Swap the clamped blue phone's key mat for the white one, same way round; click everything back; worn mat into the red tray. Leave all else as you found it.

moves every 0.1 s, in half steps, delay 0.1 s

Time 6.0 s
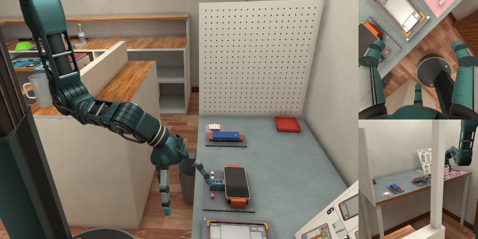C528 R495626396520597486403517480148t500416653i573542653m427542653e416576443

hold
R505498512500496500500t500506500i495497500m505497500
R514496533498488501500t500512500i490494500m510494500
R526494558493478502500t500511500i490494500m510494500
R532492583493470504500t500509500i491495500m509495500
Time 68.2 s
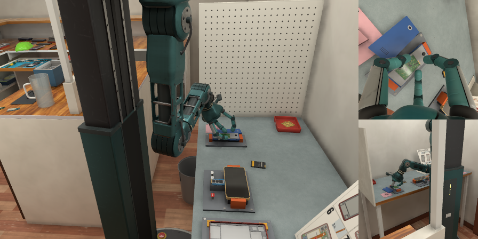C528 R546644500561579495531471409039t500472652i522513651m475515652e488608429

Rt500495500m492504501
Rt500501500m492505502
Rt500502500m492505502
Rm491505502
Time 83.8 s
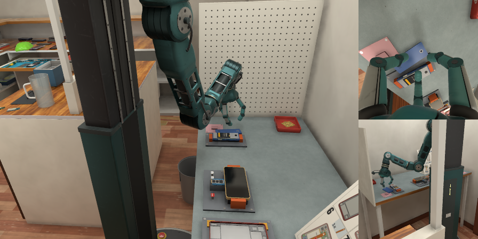C528 R554640518525596488550477417046t500467652i527515652m473516651e510602460

R500502498
hold
hold
hold
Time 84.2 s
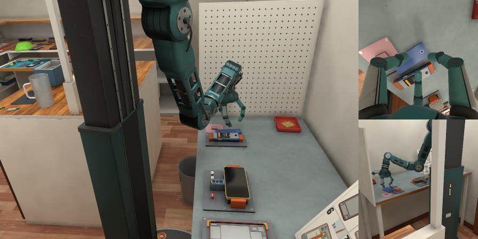C528 R554640518525596489550477417049t500466653i528516653m472516652e510602460

R500502500502500500500
R500504500
hold
hold
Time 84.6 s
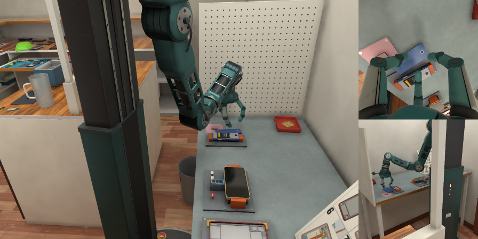C528 R554641518525596490550478416049t500466653i528516653m472516652e510603459

hold
R500502498
R500508498
R500510498
R500510498
R500510500
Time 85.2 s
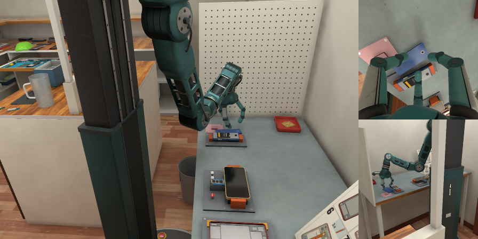C528 R554642517525596490550478416049t500466653i528516653m472516652e510603459

R502512500
R500512498
R500510498
R500510498
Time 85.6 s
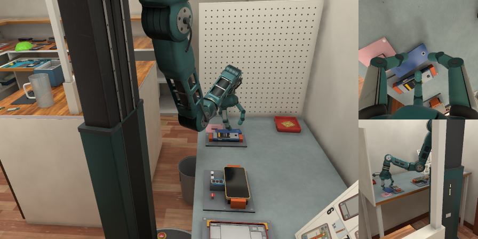C528 R554645517525596490550478416049t500466653i528516653m472516652e509603458

R500512498
R500512498
R500510500
R500510500
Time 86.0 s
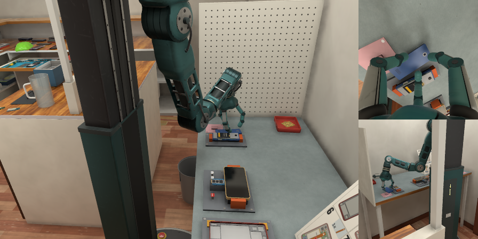C528 R554647517525596490550478416049t500466653i528516653m472516652e509604457

R500508498
R500504498
hold
hold
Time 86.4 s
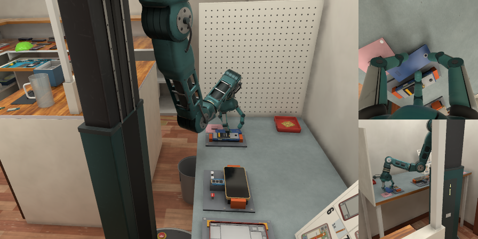C528 R554649517525596490550478416049t500466653i528516653m472516652e508604457

Rt500505500i495497500m504498500
hold
Rt500506500m504498500
Rt500506500i496498500m499500500
Rt500505498i495497498m506497498
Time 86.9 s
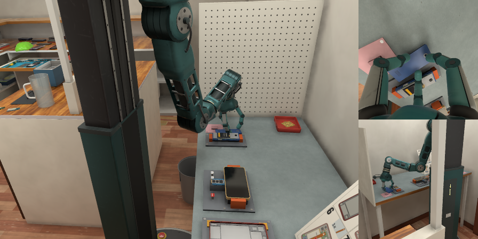C528 R554649517525596490550478416041t500471653i523513653m473516653e508604457

Rt500509496i489494495m513493495
Rt500513494i485492492m519489492
hold
Ri494497497
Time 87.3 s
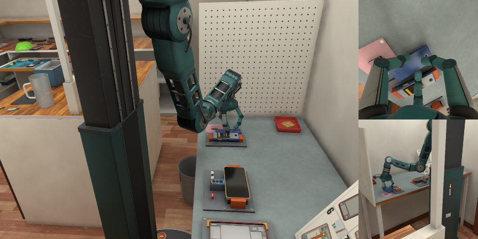C528 R554649517525596490550478416032t500472652i511507647m473516653e508604457

Ri499499500
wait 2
R500492500
R500482498
R498468490504504499500
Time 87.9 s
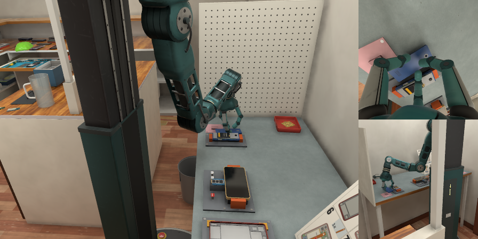C528 R554648517525596490550478416030t500472652i509505646m473516653e508604457

R494456475508508498500
R483462447510510500500
R475476426512512499500
R479494431510512500500
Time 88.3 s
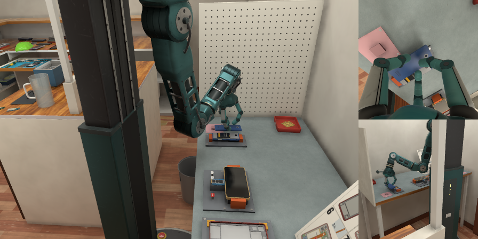C528 R550639506525597495544484411030t500472652i509505646m473516653e502606448

R484506452506510499500
R492512477
R499512494500502500500
hold
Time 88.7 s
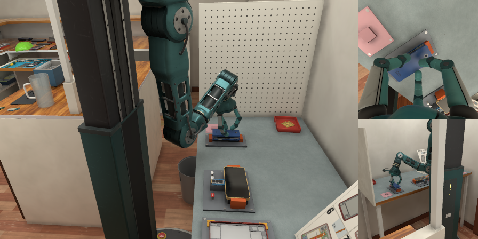C528 R548641500526597497539487409030t500472652i509505646m473516653e497608442

hold
hold
R500502500500496500500
R500506502500494500500
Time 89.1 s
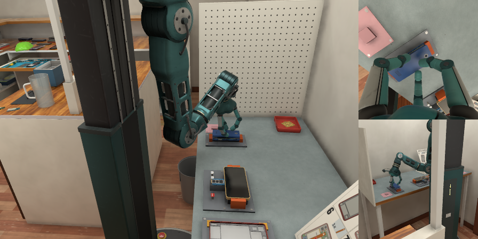C528 R548641500526597497540487409030t500472652i509505646m473516653e497608442

R500508502
R500508502
R500510500
R500510498
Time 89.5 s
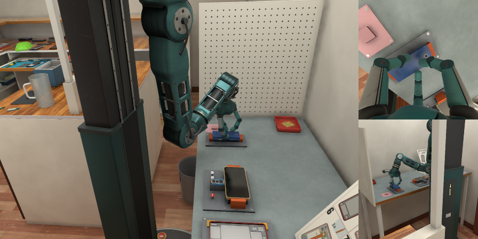C528 R548643500526597498542487410030t500472652i509505646m473516653e497608441

R500512498
R500516500
R500520500
R500520500
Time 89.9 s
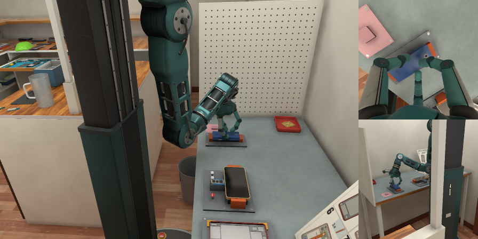C528 R548643500526597498542487410030t500472652i509505646m472516652e497608441

hold
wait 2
R500512500t500511496i502501501m517490494
R500506500t500506498i508505504m511494497
R500504500t500496500i519511506m500500499
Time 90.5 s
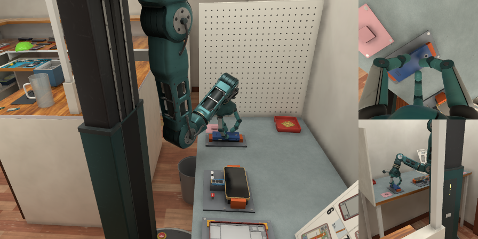C528 R548643500525597498542487410031t500472652i511506647m472516652e497608441

Rt500493500i520511505m497502500
Rt500492501
Rt500492501i507504501m496502501
R500502500m497502501
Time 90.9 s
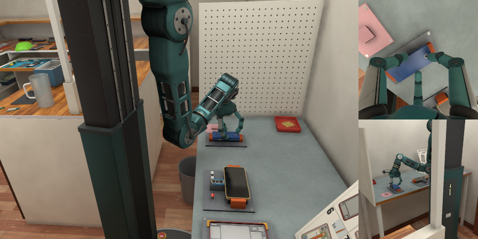C528 R548644500526597498542487410051t500465652i529517652m471517652e497608441

Rt500499500
Rt500502500
Rm501500500
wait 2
R500490500
R500476500t500497500i503502501m498501500
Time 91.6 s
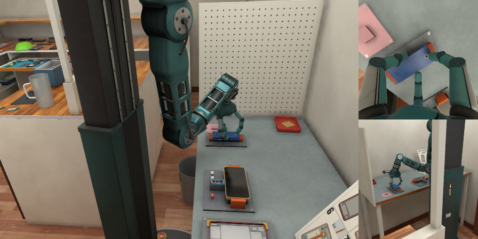C528 R548644500526597498542487410054t500464653i530517652m469518653e497608441

R496454501t500492500i508504501m493504500
R488436501t500487500i512507500m488507500
R466430502t500486500i512507500m488507500
R446436505t500491500
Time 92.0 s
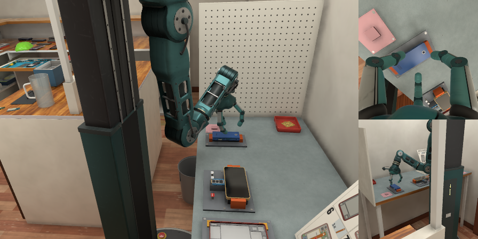C528 R546633500526597498542487410074t500454653i539522653m461523653e499607444

R448460505
R460486504
R480498501
hold
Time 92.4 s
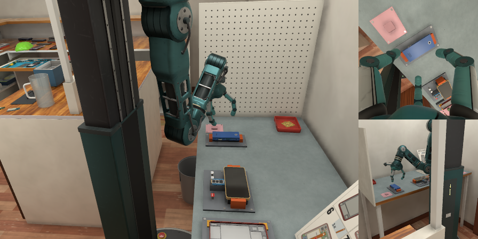C528 R536625501526597498542487410086t500448653i545526653m455526653e498607444

R500500500
hold
hold
hold
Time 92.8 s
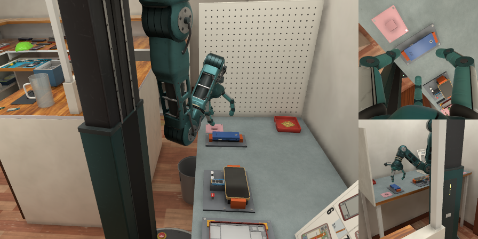C528 R536625501526597498542487410087t500448653i545526653m455526653e498607444

hold
hold
hold
hold
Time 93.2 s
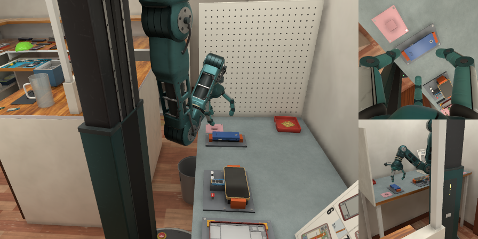C528 R536625501526597498542487410087t500448653i545526653m455526653e498607444

hold
hold
hold
hold
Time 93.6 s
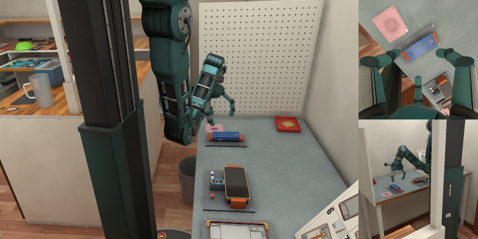C528 R536625501526597498542487410087t500448653i545526653m455526653e498607444

done
